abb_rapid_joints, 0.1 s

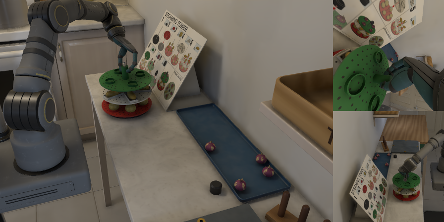R joints -66 39 -18 71 -27 99 80, 373 269 157, -33 -39 -86, 77 -64 -1, 17, tips 12 24 105, 18 53 105, 3 53 106. Torso joints 524. Base. Camera 145 -779 639, 29 80 -53, 94 -34 1
MoveAbsJ [-65.9,38.8,-18.2,70.6,-26.5,98.7,79.9], vmax, fine, tool0;
g_MoveTo 16.8;
Set_thumb [12.4,23.5,105.0];
Set_index [17.6,53.2,105.3];
Set_middle [3.2,52.7,106.1];
Set_torso [524.0];
Set_base [0.0,0.0,0.0];

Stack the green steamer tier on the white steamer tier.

MoveAbsJ [-65.9,38.9,-18.2,70.7,-26.5,98.5,80.0], vmax, fine, tool0;
g_MoveTo 19.4;
Set_thumb [12.3,22.0,105.1];
Set_index [17.7,55.3,105.4];
Set_middle [3.3,54.8,106.2];
Set_base [0.0,-0.1,0.0];
